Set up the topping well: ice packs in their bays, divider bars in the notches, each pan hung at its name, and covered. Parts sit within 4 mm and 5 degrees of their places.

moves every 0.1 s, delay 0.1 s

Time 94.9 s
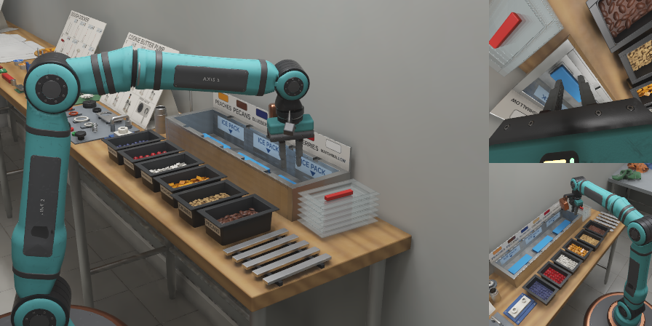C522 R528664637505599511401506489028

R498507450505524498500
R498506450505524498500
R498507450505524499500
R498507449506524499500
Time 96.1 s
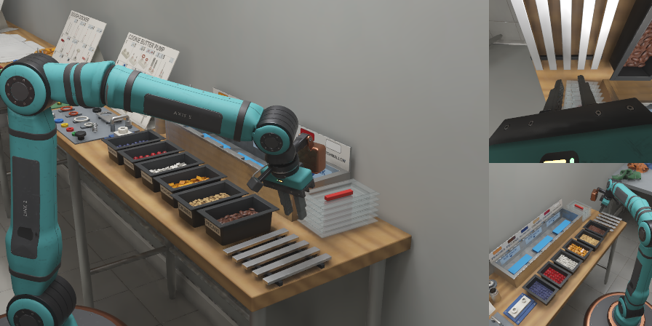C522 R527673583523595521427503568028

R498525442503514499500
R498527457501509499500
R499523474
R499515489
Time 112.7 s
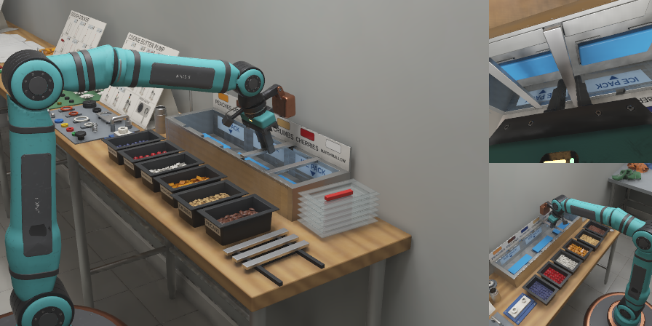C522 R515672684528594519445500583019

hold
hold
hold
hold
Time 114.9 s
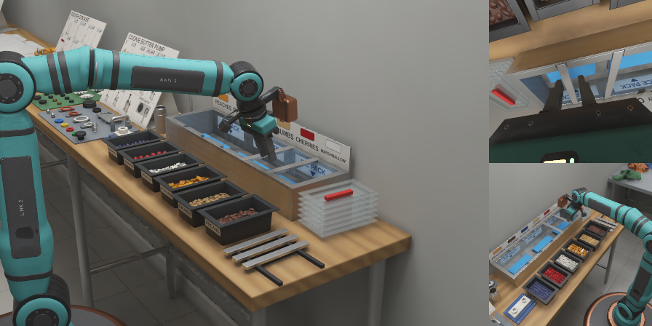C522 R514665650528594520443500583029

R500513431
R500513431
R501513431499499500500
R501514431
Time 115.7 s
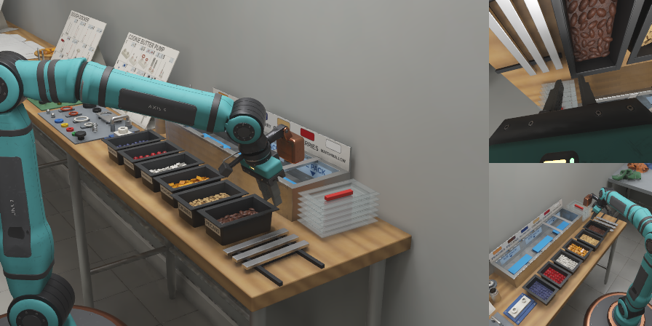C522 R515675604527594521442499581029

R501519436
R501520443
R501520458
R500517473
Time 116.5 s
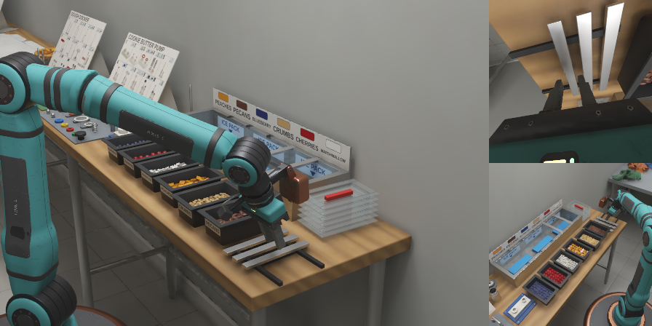C522 R516686575528594520441500581029

hold
hold
hold
R500499501
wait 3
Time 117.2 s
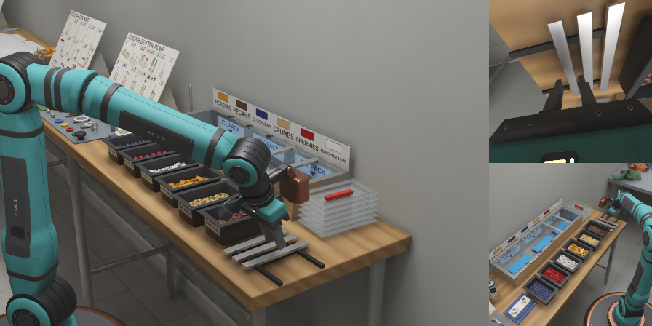C522 R516686575528594520441500581029

R500502501
R500506501
R500513501500500501500
R500517501
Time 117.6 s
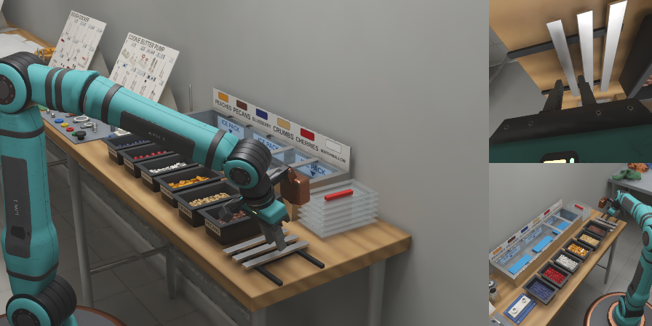C522 R516687575528594520441500581029

R499517501
R499513500
R499507500
R499503500
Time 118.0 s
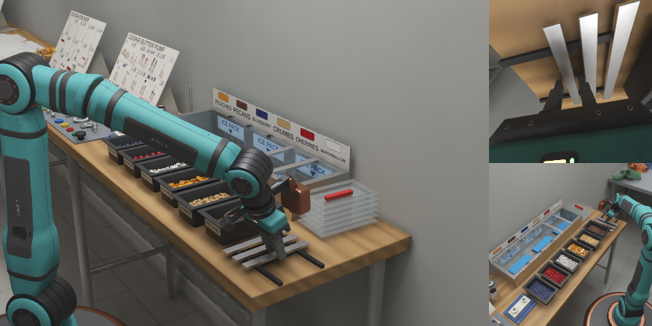C522 R516693576527594520441500581029

R499501500
hold
R499499500500500500481
hold
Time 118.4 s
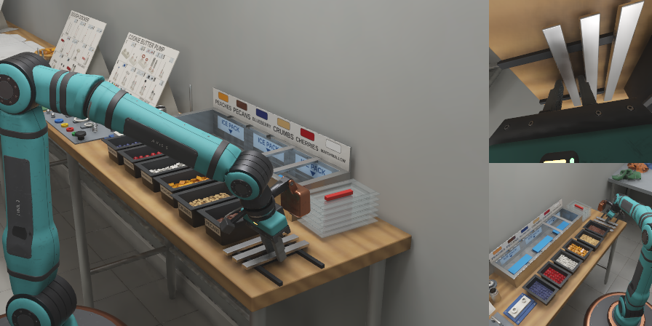C522 R516694575527594520441500581028

hold
hold
R499495500
R499488500
R499475503
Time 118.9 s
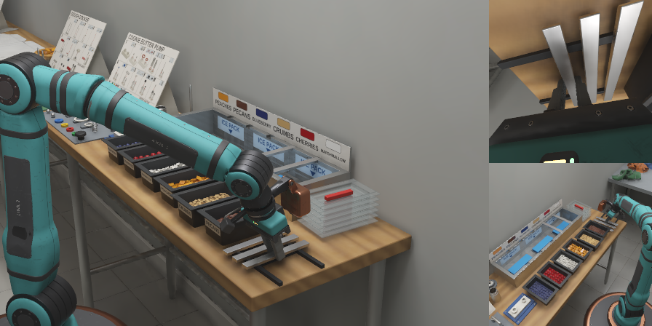C522 R516693576527594520441500581019

R498460508
R496451520
R494449534
R492456547
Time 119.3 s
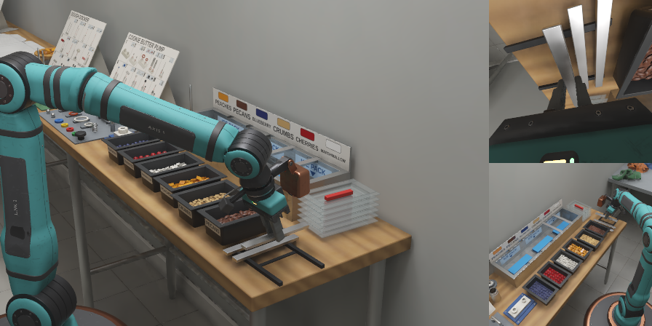C522 R516681579527594520441500581019

R491465558500501500500
R490477564
R489486568
R488492569
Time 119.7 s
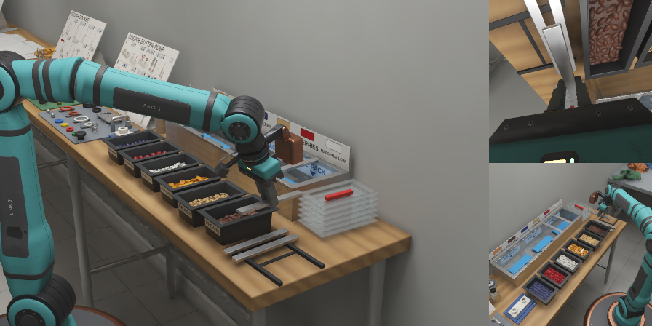C522 R513670599527594519442500582019

R488495570
R488495570501500499500
R489496571501501499500
R489496571
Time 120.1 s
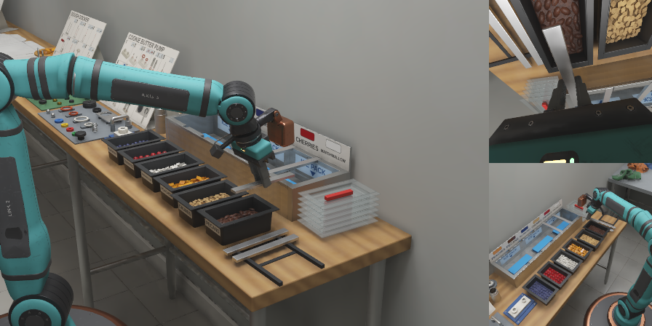C522 R509668622528594519442501582019

R488496571
R488496570
R488496570
R489496570501501500500
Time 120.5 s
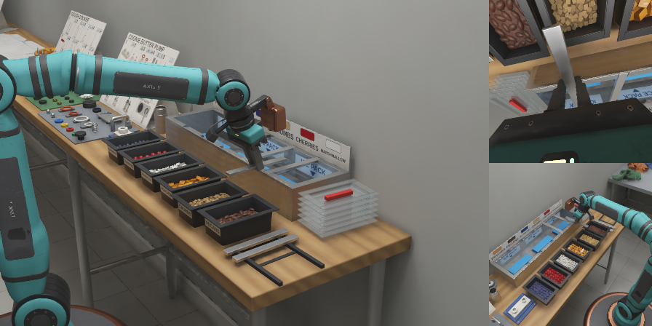C522 R506667646528594518443501582019

R489496570
R489497570
R488497571
R489497571
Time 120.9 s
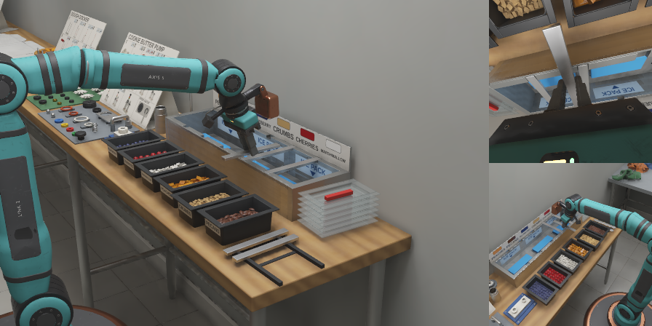C522 R502666670528594518444501583019

R489499571501500500500
R491501569
R493505565
R496508554
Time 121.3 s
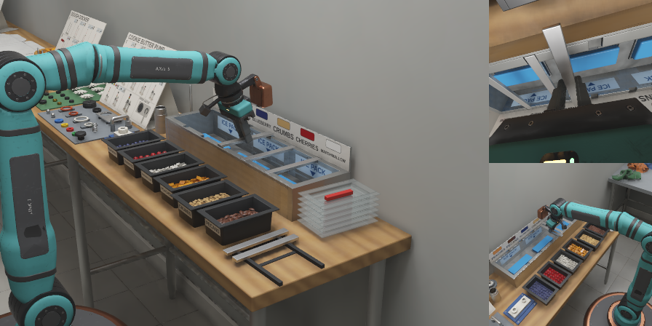C522 R499666696528594518444501583019

R499510539501500500500
R500509522
R501505510
hold
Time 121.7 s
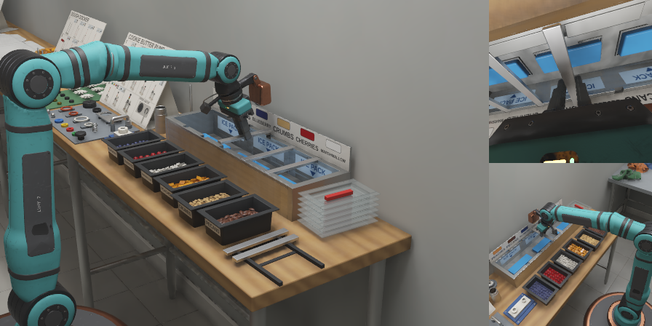C522 R499670707528594519444500583019

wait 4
R498498499
hold
hold
R498498499
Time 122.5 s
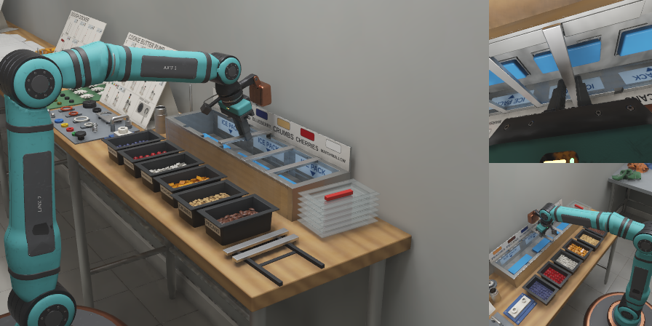C522 R499670707528594519444500583019

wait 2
R501502500
R502506501
R502509501
R500508501
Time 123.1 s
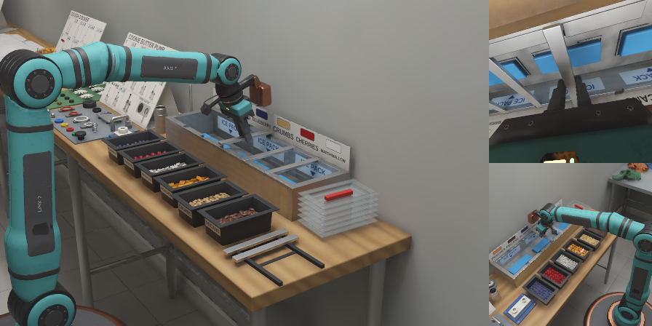C522 R500671707528594519444500583019

R499505500
hold
hold
hold
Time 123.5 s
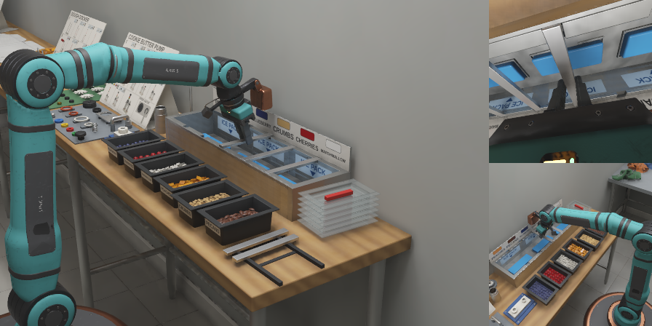C522 R500673707528594519444500583019

hold
R500500499
R499500500
hold
R498500501
hold
R499499500
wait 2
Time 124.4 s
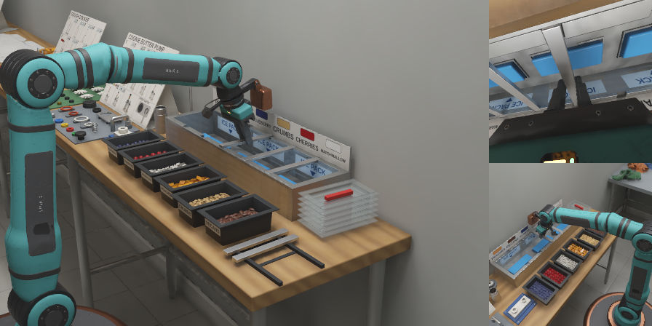C522 R500673707528594519444500583019

R500499500
hold
R499499499
R498499498
R497499498
hold
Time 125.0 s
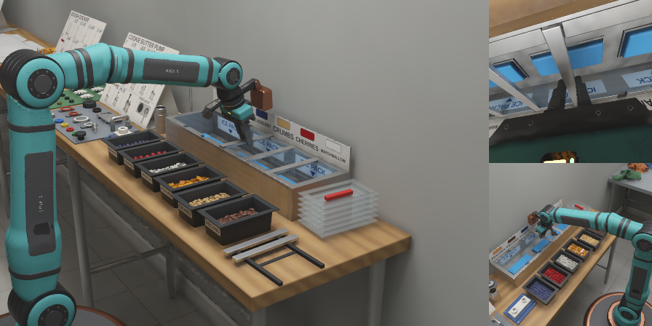C522 R500673707528594519444500583019

hold
R498499499
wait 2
R498501500
R498503500500500500510
R498503499
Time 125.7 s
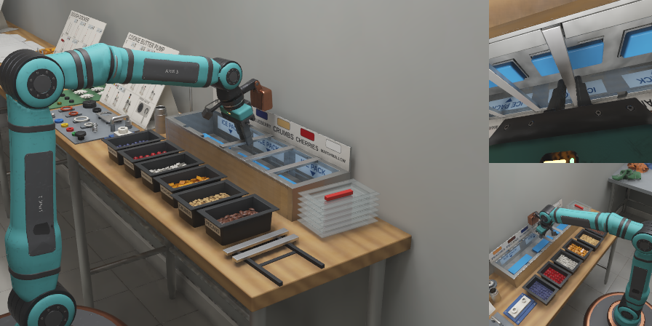C522 R500674707528594519444500583019

hold
hold
R499498500
R499492500
R499484498
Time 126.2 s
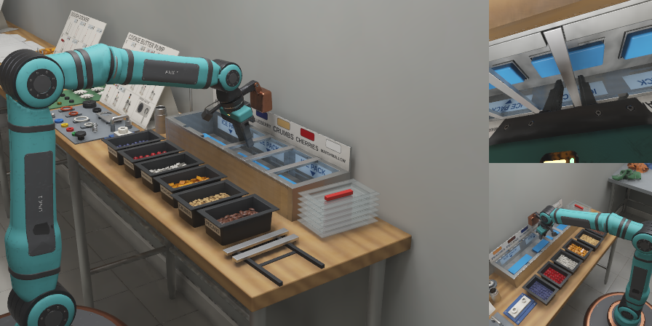C522 R500675707528594519444500583029

R498475486
R498471472
R498474454
R500482440
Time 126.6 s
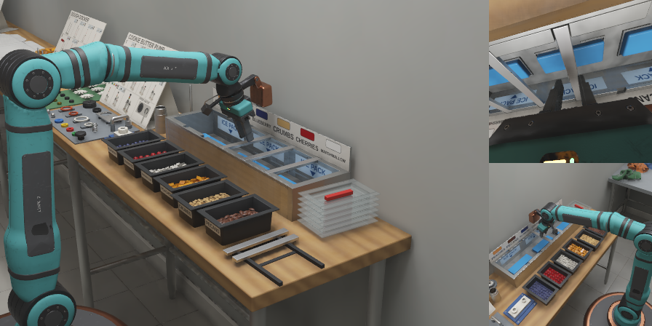C522 R500668703528594519444500583029

R502491432
R503498428
R504502428499499500500
R505504428
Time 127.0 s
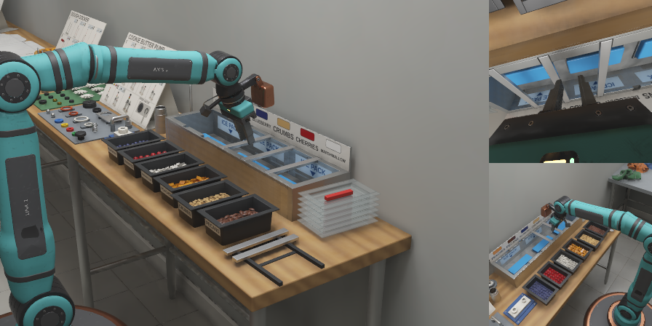C522 R500664682528594520444499583029

R506505428
R506506428
R506506427499499499500
R506506428
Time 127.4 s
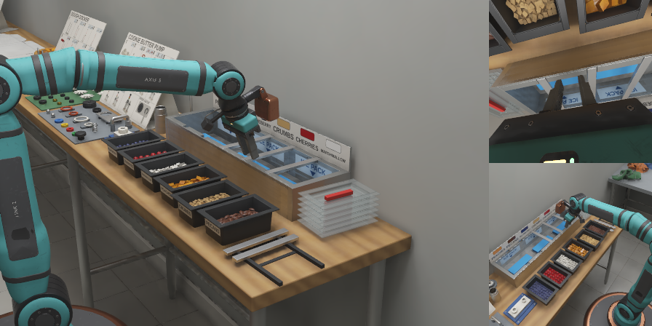C522 R503666655528594520443499582029

R506506427
R506506428
R506506428500500500500
R506506428
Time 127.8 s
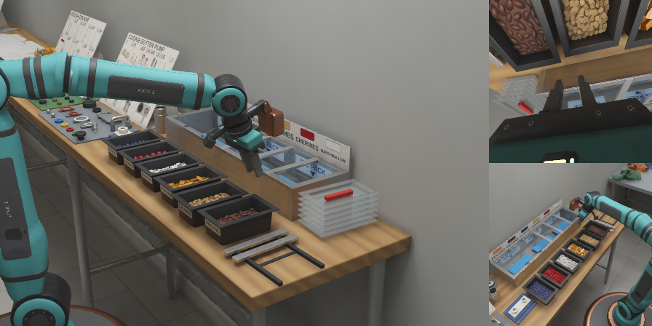C522 R505669631528594520443500582029

R506507428499499500500
R506508428
R507512428
R506516430
